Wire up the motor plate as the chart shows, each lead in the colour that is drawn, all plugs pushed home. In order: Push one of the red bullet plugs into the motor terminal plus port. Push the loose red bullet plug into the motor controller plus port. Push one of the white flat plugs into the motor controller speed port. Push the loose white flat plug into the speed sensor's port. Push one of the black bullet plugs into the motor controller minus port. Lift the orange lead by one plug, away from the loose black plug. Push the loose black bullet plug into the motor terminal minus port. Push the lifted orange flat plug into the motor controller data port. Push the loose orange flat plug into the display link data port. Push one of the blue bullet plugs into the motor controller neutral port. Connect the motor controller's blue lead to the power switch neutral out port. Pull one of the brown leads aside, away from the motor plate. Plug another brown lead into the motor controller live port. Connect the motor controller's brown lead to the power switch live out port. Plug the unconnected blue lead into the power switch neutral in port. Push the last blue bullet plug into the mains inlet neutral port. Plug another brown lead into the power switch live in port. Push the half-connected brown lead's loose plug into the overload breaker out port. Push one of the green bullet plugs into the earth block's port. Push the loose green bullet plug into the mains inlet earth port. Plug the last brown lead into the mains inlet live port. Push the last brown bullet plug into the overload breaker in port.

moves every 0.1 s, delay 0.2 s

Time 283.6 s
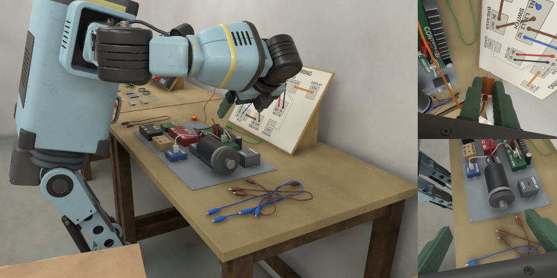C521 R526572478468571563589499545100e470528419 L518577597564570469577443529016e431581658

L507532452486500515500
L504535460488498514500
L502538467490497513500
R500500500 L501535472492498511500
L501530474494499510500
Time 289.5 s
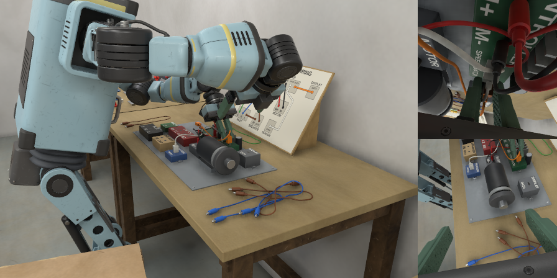C521 R526572478468571563589499545100e470528419 L523620557530576442589500546016e439593624

hold
hold
L500504500
L500507500
L499509501
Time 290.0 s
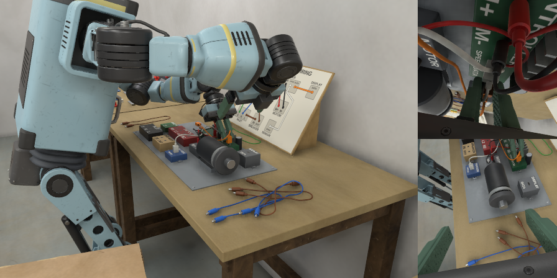C521 R526572478468571563589499545100e470528419 L523620557530576442589500546016e439593624

L499510501
L499512501
L499514501
L499514501
L499514501
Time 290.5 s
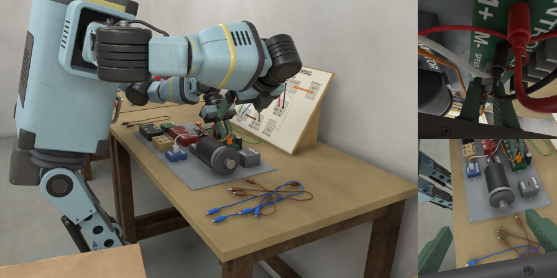C521 R525572478469571563589499545100e470528419 L523621557531575442589499546016e438594624

L499516501
hold
hold
L500501500501500501500
hold
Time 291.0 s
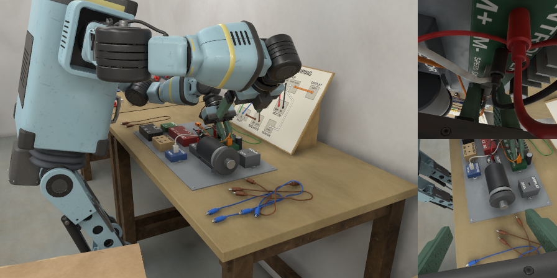C521 R525572478469571563589499545100e470528419 L523622557531575441589499546016e438594623

L501501500501500501500
hold
hold
hold
R499501512497500501500 L499501501501499501510
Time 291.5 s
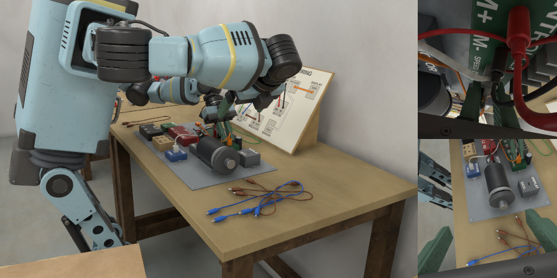C521 R525572478469571563589499545100e470528419 L523622557530576442589500546016e438594623

R497501525493500503500 L499499501501499501508
R495500536489500504500 L498485505
R494500541487501505500 L496467509500500500540
R493500545485500506500 L494453512500499501540
R493500547483499506500 L493447513500496504540
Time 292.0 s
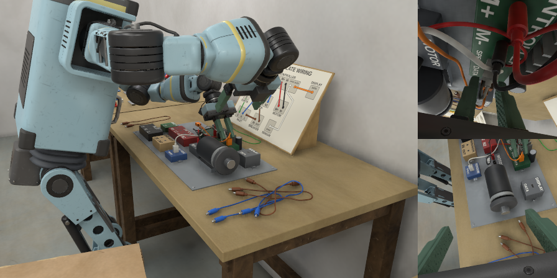C521 R524572490465576554589509545100e475529421 L523617559530576443588500547025e439593624

R494499548483499506500 L489445515500488511540
R494500548484499507500 L483447518500480517539
R493500547485499507500e545510543 L475454522498476521500
R493500547486499507500e542506547 L469462527496474523500e503489515
R493501548488498506500 L465470530494474523500e497488530
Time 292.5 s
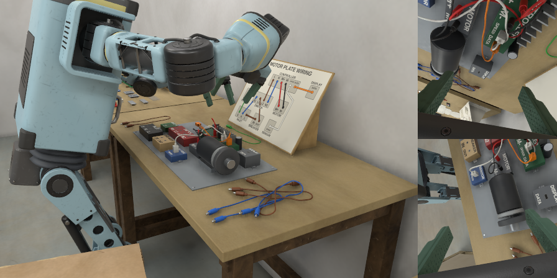C521 R520572516455584529586533540100e497537436 L515589567527582449575515565097e444586630

R493502548490498505500 L462475532492474522500e490488541
R493503547492500504500 L460482533490474521500e481491547
R493503547495501503500 L458484534488473519500e471491552
R492504547499501502500 L456487535487472517500e460489558
R492504548502502500500 L454489536487472516500e452495552
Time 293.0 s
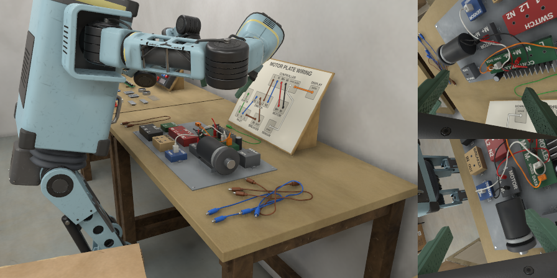C521 R516572542446583511581548533100e516540463 L495575585519584448523547585100e440580647

R493506547504504498500 L453492537488472515500e447503539
R493507547507506497500 L452494536489472514500
R493508546510506496500 L452495537491471514500
R493509546512506494500 L452496537493471515500
R493510546514507493500 L453498537494472516500
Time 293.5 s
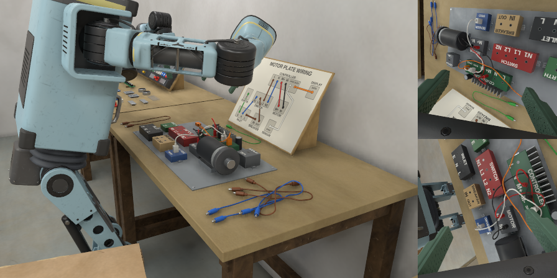C521 R512575568448583520584545531100e522542482 L470570605526578443465563569100e414579671

R494511546516507493500 L453499537494472518500
R494513545517506492500 L454499537493472520500e430476515
R494514544518506491500 L457500536493474520500e430473508
R495514537515505492500 L463501529493478517500e438476501
R496513530513503494500 L469501523493482514500e451485495
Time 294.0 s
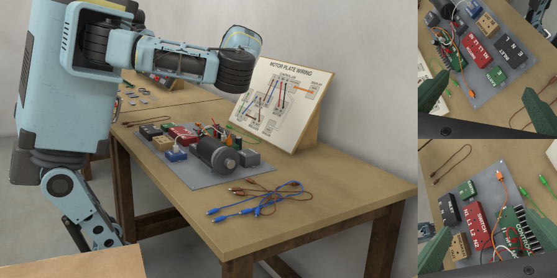C521 R508581594463580548592525530100e522549491 L445569625530581449418549530100e377571683

R497513526511502495500 L472501520492483513500e463500488
R497513525510502495500 L471501523491482513500e470516481
R497513525510502495500 L468501526489481513500e473526474
R496515523509501496500 L465502528487480514500e473525472
R497513521508501496500 L461501531486479513500e464513470
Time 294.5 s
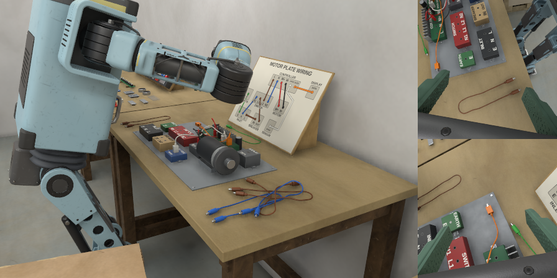C521 R506589610474570566595508529100e520557496 L428570638527580447404527492100e352568679

R497513516506501497500 L461502531486480512500e459501472
R499506508 L466501526489484509500e463492477
R500502502 L476501518492489505500e472489483
L489500509496494503500
L497501503
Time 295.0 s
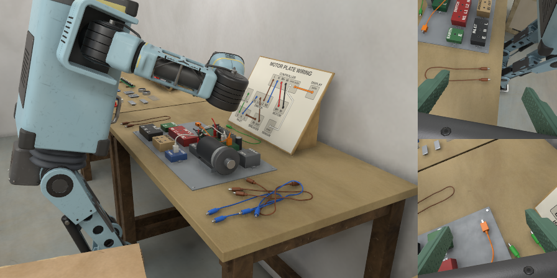C521 R505594618478564574596500528100e518563500 L409570653532573439410502456100e334574664

hold
L500500501
R496500502500499500460
R487503509499497499460
R480512515497494499460
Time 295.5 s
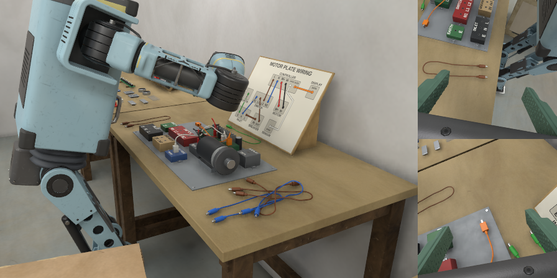C521 R505594618478564574596500528099e518563500 L407570654532572438412500453100e330572662

R482531515496489498461
R487548511496487498500
R492552507497489499500
R495548505498492499500
R496538505
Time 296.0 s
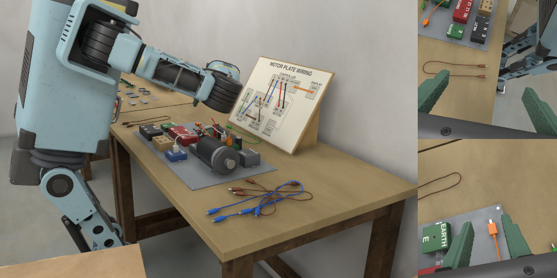C521 R496610625468569565590500544038e515568511 L407570654532572438412500453100e330572662

R497527505
R499514503
Re501497502
hold
hold
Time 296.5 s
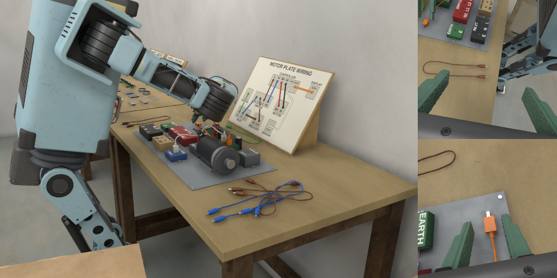C521 R495625627465570563587500548038e510576516 L407570654532572438412500453100e330572662

R499501500499500500500
R499502501
R499504502499500500487
R499506502
R499506502
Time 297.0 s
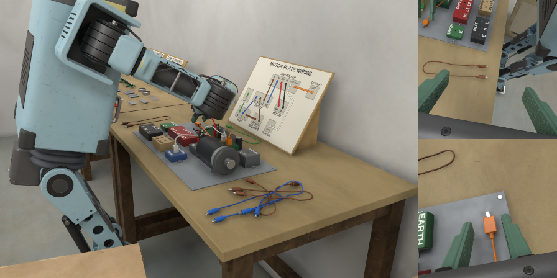C521 R495625627466570562588500548037e510574517 L407570654532572438412500453100e330572662

R499505502
R499505501
R499505501
R500506500
R500506500
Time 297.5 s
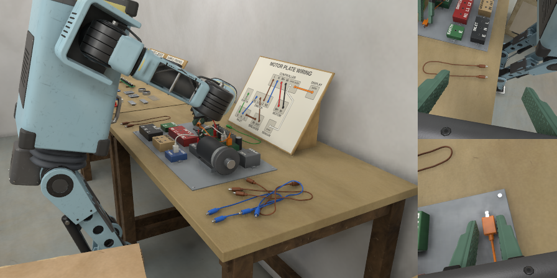C521 R494628628466571562588500548025e509576518 L407570654532572438412500453100e330572662

R500506500
R500500500
hold
hold
hold
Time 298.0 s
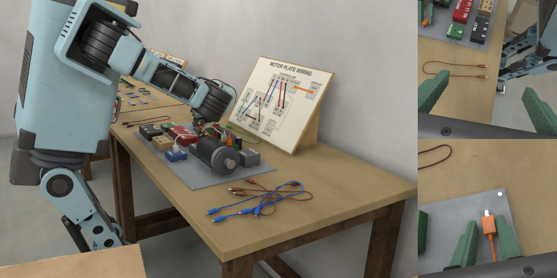C521 R494629628466571562588500548025e508576518 L407570654532572438412500453100e330572662

hold
hold
R500500500500500500475
hold
hold
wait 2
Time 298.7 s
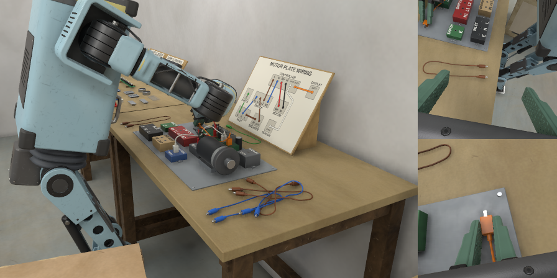C521 R494629628466571562588500548016e509576518 L407570654532572438412500453100e330572662

hold
R500485499498500498500
R502469495495500497500
R508460484491500495500
R513461470486500493500
R518465460483500491500
R520473453480500490500
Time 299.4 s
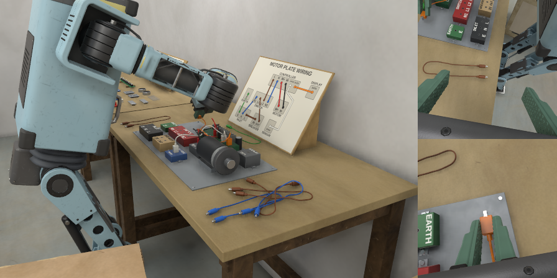C521 R496618625469577557588500548016e514568517 L407570654532572438412500453100e330572662

R522479449478500489500
R523483447477500488500
R523487447477500488500
R523489446476500488500
R523492445475501488500e503473495
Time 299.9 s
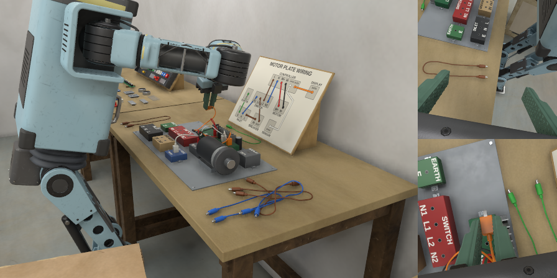C521 R507604600487596525588499548016e522548509 L407570654532572438412500453100e330572662

R523494445475501487500
R524495445475500487500
R523498445475500488500
R523500445476500489500e501483494
R523501445478500489500e500473496
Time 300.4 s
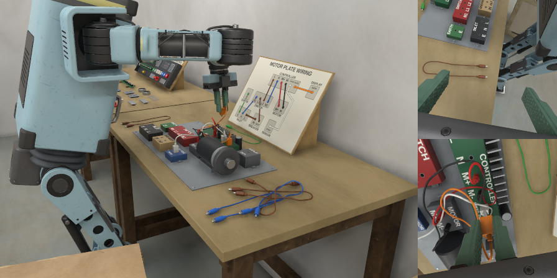C521 R519600570511598481588499547016e523535505 L407570654532572438412500453100e330572662

R524503445480500490500e499476495
R523507447481501491500e500490492
R520516454484501492500e501505493
R516524463488500494500e501513495
R509527479493499496500
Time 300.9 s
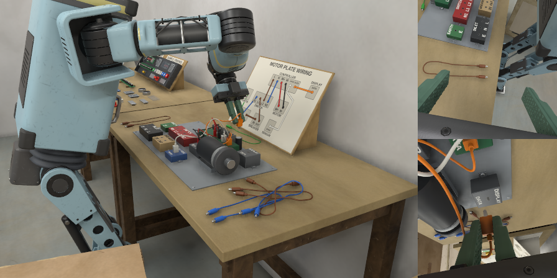C521 R532601541528579446589500546016e523526501 L407570654532572438412500453100e330572662

R502527493
R499517500500500500500
hold
hold
hold
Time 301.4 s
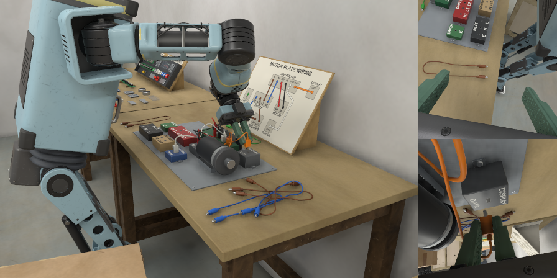C521 R536613531533570437589500546016e524533501 L407570654532572438412500453100e330572662

hold
R502503503
R504506505
R503506504
R502504501
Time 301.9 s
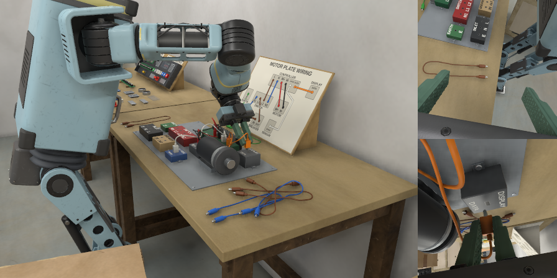C521 R537615532533570437589500546016e524533501 L407570654532572438412500453100e330572662

R501503500
R500504500
R500504500
R500503500
R500503500
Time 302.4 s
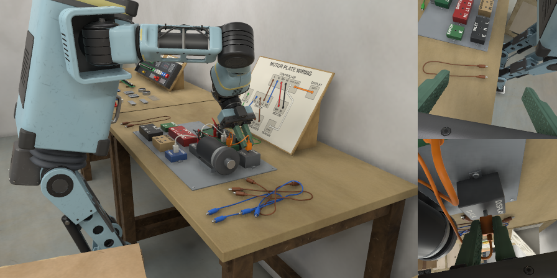C521 R537617532533570437589500546016e524535503 L407570654532572438412500453100e330572662

hold
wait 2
R500504499
R500506499
R500508499
R499510500
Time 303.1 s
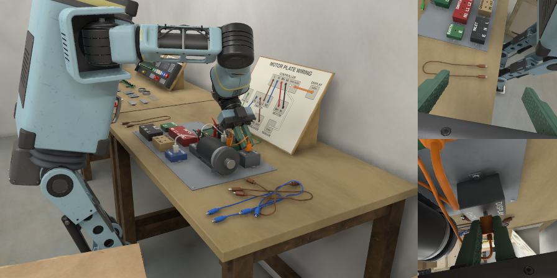C521 R537617532533570437589500546016e524536503 L407570654532572438412500453100e330572662

R499511500
R500510499
R500512499
R500514499
R502501500500500500500
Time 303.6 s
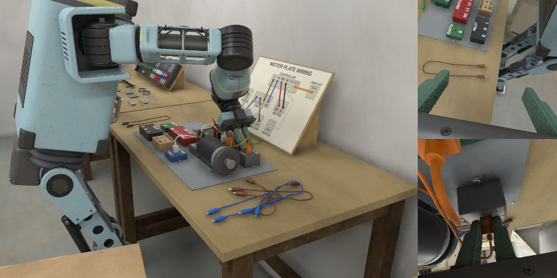C521 R537619533534569436589499546016e523537505 L407570654532572438412500453100e330572662

R501501499502500502500
hold
hold
hold
hold
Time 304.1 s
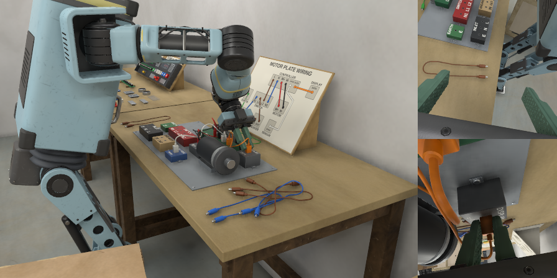C521 R537619533533570436589500546016e524537504 L407570654532572438412500453100e330572662

R500500500
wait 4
R500500500500500500511
hold
hold
hold
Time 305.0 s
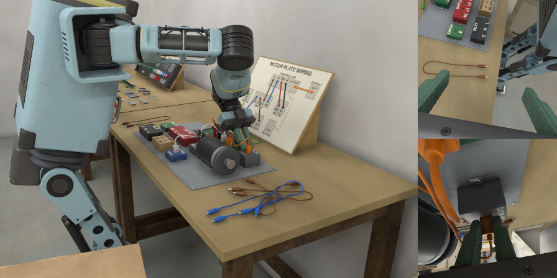C521 R537619532533570437589500546023e523537504 L407570654532572438412500453100e330572662

R499494502
R496480506
R494466511501500500497
R492457516501502501500
R490460520501510501500e497472516
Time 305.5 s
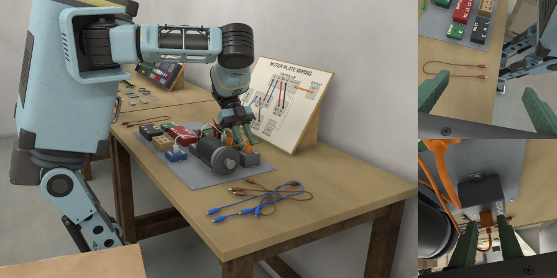C521 R537615534533570437589500546027e524535504 L407570654532572438412500453100e330572662

R488474526502522501500e495478530
R488487530503530501500e494490533
R488495529503533501500e495502527
R490497526504533500500
R490499524504533500500
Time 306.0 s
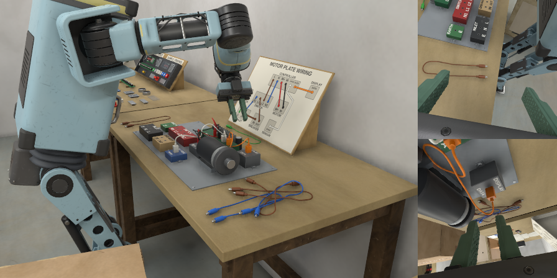C521 R531598546513573433598500519024e522524514 L407570654532572438412500453100e330572662

R490499523504533500500
R491501524504533499500
R491502524503532498500
R490503525503532498500
R489505525503532498500
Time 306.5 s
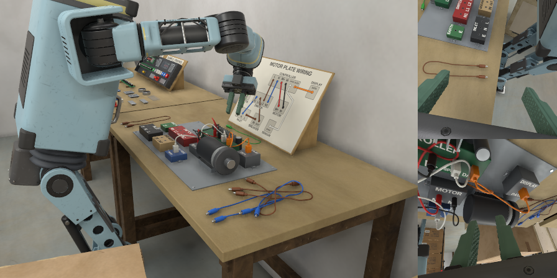C521 R526597560473578443590501457024e520529521 L407570654532572439412500453100e330572662

R489508525503530497500
R490512521502525498500
R492517512501516499500
R495517504501508499500
R497509501
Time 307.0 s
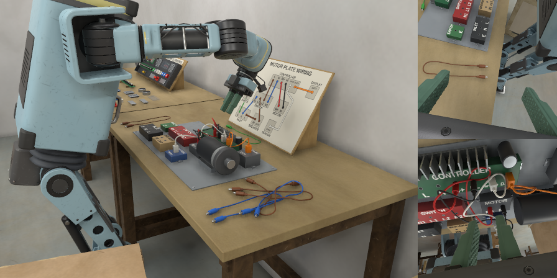C521 R520601573451581470553501415024e521534521 L407570654532572438412500453100e330572662

R499502500500501500500
R500500500
hold
R501506501
R503517504
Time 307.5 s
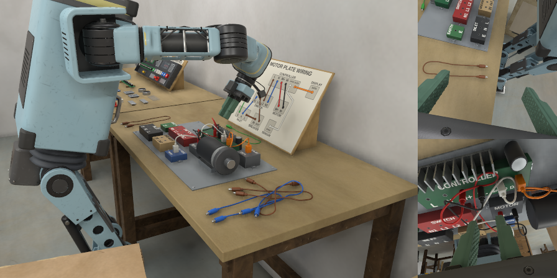C521 R518605574449582474546501411024e521536520 L407570654532572438412500453100e330572662

R504525505e495512514
R503526505499500499500e494513514
R500521503
R497515500
R496509498
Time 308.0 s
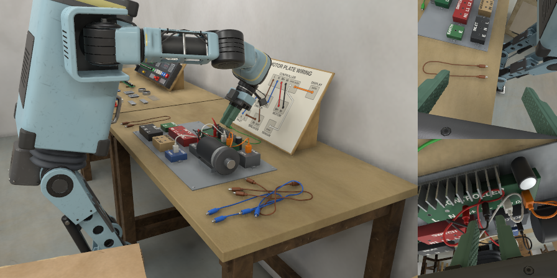C521 R520614576449582473546500411024e519541525 L407570654532572438412500453100e330572662

hold
hold
hold
R500501500
R499503500
R497505499
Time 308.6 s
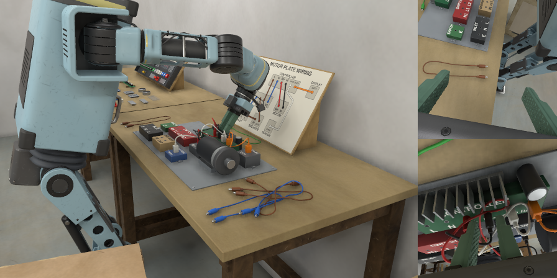C521 R519619576449582473546500411024e518544525 L407570654532572438412500453100e330572662

R496505499501500500500
R497504498
R497504498
R496504498
R496503498
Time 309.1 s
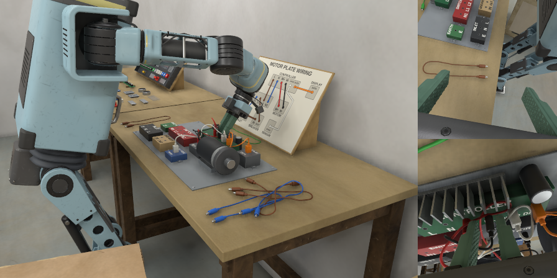C521 R517621575449582474547500411024e519545524 L407570654532572438412500453100e330572662

hold
R499501499
hold
R500500500
R500500500500500500476
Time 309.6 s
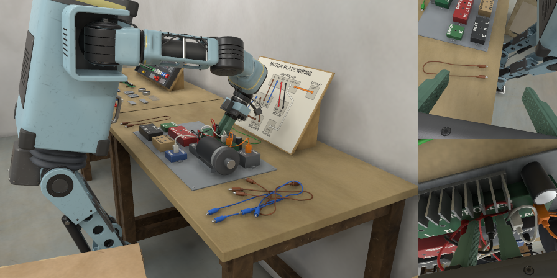C521 R516622575449582474546501411024e519545523 L407570654532572438412500453100e330572662

R500500500499500501500
hold
hold
R499500501
hold
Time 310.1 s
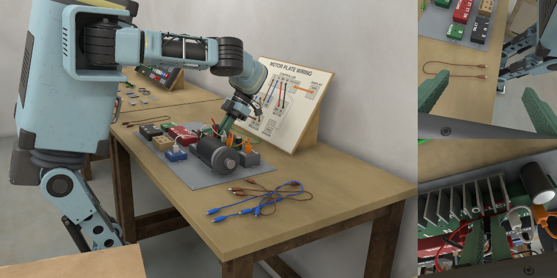C521 R516622574449582473546500411011e519545523 L407570654532572438412500453100e330572662

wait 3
R499498501
R499495501
R499493501
R499491501
R499490501
R499494501
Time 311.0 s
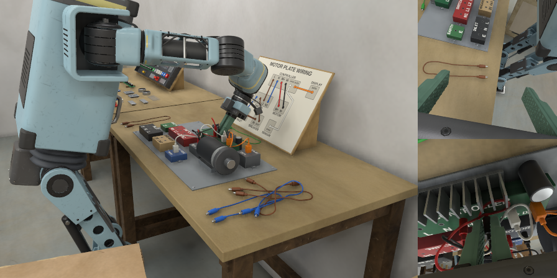C521 R516620574449582473547500412010e519545523 L407570654532572438412500453100e330572662

hold
hold
hold
hold
R499500497500500498500
R497500493501500496500
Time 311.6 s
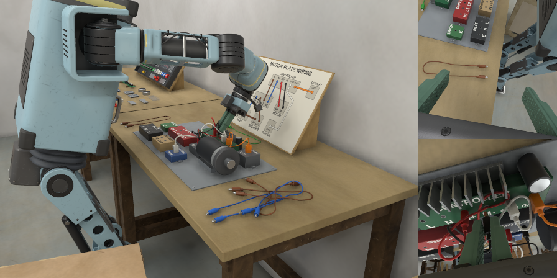C521 R516618574449582473546500411011e519543522 L407570654532572438412500453100e330572662

R498501492503500495500
R498504493503500495500
R499504495503500494500
R501503498503500494500
R503501501502500497500
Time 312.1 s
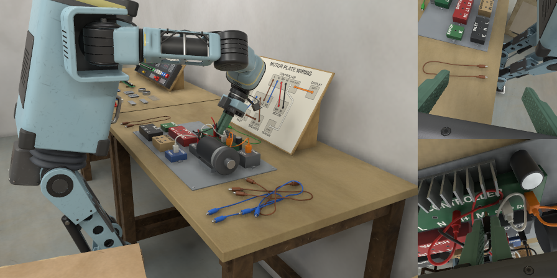C521 R514619571455586476546499411011e521540517 L407570654532572438412500453100e330572662

R504501502
R505500503
R505500503
R506500503
R506501503
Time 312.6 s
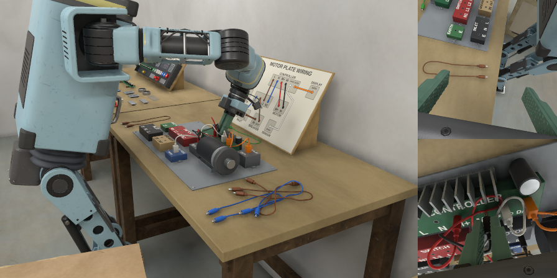C521 R517620572459589478546500411011e522539515 L407570654532572438412500453100e330572662

R506501503
R505500503
hold
R500500501
hold
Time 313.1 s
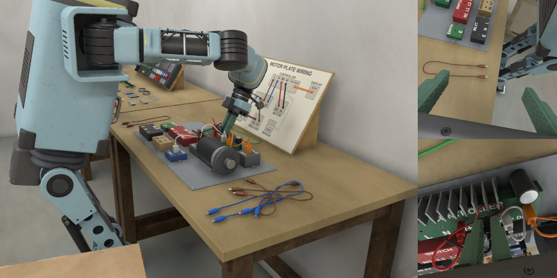C521 R519620574459589478546500411011e521540518 L407570654532572438412500453100e330572662

hold
R500498500 L515500492495500497460e497491504
R500496501500500501500 L531500482489500494460e500488508
R499495500499500502500 L543499475483499491460e509499509
R497496499499500502500 L550498472478498488460e517511508
R493499497499500503500 L554498470475498486460e522516508
